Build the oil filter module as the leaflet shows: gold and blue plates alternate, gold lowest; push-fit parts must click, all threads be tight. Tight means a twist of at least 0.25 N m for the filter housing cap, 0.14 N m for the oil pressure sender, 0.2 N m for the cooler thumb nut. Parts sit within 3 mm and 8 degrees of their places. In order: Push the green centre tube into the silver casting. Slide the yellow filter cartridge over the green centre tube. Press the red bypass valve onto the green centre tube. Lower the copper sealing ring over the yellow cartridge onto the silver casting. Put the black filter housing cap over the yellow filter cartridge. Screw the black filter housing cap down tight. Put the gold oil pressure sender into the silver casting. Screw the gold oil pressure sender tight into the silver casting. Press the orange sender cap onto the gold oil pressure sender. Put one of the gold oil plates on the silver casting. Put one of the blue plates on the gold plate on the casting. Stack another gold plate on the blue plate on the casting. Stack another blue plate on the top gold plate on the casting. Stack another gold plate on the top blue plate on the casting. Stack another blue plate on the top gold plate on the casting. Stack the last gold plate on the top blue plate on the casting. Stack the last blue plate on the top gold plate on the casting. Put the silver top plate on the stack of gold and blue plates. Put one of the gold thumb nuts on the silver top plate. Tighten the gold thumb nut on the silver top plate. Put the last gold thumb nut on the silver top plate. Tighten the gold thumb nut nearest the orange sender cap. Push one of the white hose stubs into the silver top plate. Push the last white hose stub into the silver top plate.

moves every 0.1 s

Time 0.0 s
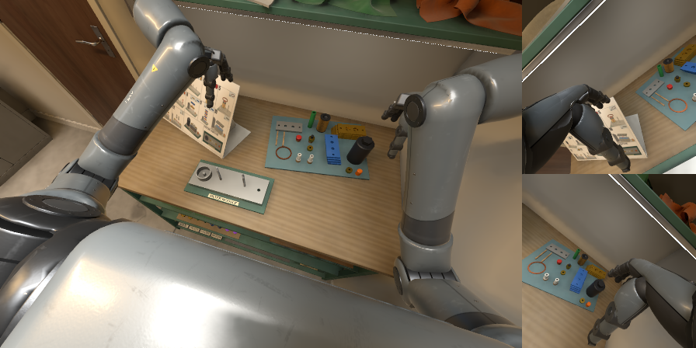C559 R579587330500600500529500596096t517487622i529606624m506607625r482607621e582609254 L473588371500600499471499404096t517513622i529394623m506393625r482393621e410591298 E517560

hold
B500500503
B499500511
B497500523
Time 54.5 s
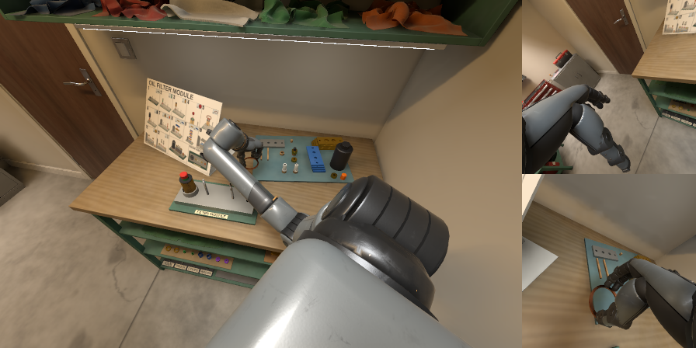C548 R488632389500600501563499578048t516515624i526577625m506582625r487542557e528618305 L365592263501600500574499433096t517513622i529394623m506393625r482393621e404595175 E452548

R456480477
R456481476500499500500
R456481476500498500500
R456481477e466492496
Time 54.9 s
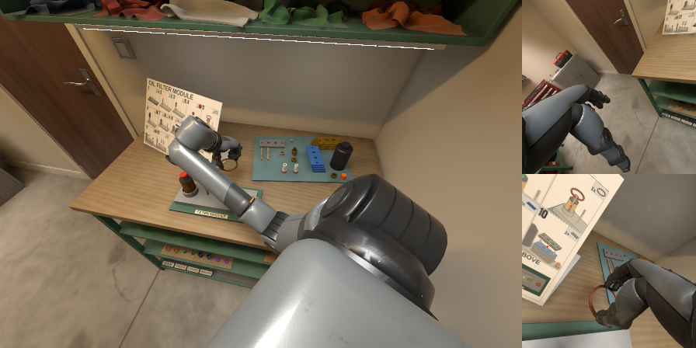C548 R469624379500600500561500579048t516515624i526577625m506582625r487542557e516616305 L365592263501600500574499433096t517513622i529394623m506393625r482393621e404595175 E452548

R456481477e458490487
R456481476499499500500e454488480
R456481476500498500500e456485479
R457482477500498500500e461483481
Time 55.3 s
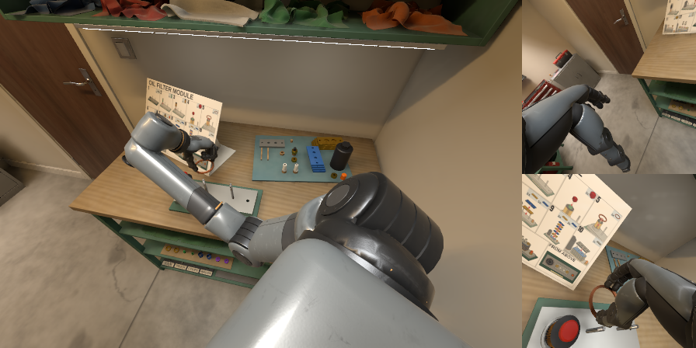C548 R450616368500600500560500580048t516515624i526577625m506582625r487542557e497611298 L365592263501600500574499433096t517513622i529394623m506393625r482393621e405595175 E452548

R461486479e468483485
R466491482500499500500e476486488
R476499488e488492494
R486505493500499501500e497498499
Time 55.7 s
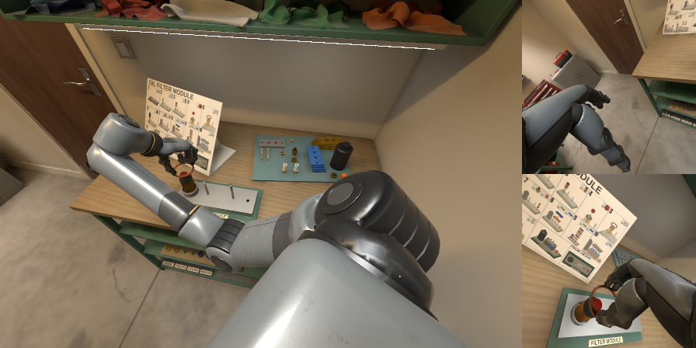C548 R437613362501600500559500581048t516515624i526577625m506582625r487542557e487605293 L365592263501600500574499433096t517513622i529394623m506393625r482393621e405595175 E452548

R495505497
R500503499
R500501500
hold
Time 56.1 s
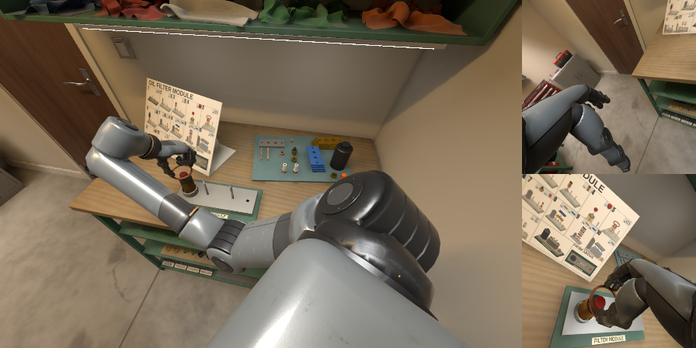C548 R436614361500600500558500581048t516515624i526577625m506582625r487542557e487605293 L365592263501600500574499433096t517513622i529394623m506393625r482393621e404595175 E452548

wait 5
R501499500
hold
hold
hold
R500503502
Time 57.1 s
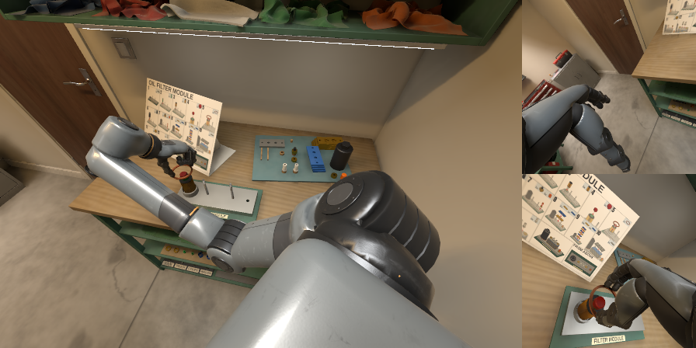C548 R436614361500600500558500581048t516515624i526577625m506582625r487542557e487605293 L365592263501600500574499433096t517513622i529394623m506393625r482393621e404595175 E452548

R501505503e505502506
R501506502e506503507
R501506501e505503504
R500509500e505503502
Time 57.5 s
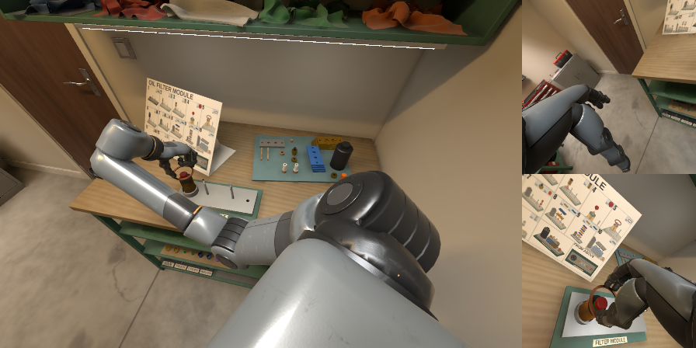C548 R436617362500600500558500581048t516515624i526577625m506582625r487542557e489606295 L365592263501600500574499433096t517513622i529394623m506393625r482393621e404595175 E452548

R500513500e507504502
R501516500e509505504
R501516500e510505506
R500512500e508504506
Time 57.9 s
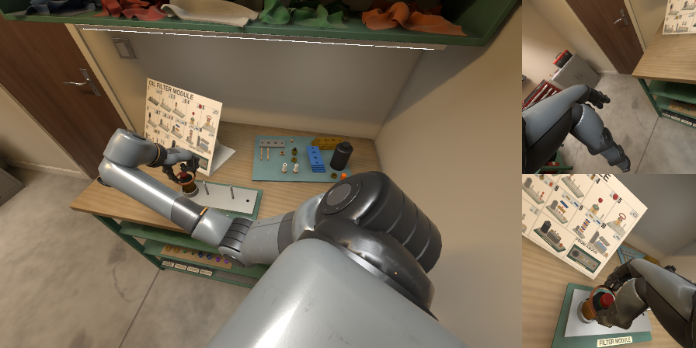C548 R437623362500600500558500581048t516515624i526577625m506582625r487542557e492608297 L365592263501600500574499433096t517513622i529394623m506393625r482393621e404595175 E452548

R500506500e505502505
R500502500
hold
hold
hold
